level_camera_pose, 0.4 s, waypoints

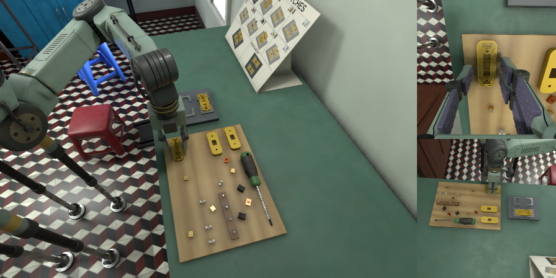R -108 499 353, 0 100 0, 97 0 24, 40. Camera 552, -2 81 59, 100 2 0
R473625338500600500597500524040

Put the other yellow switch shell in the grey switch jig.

R473630338500600500597500524040
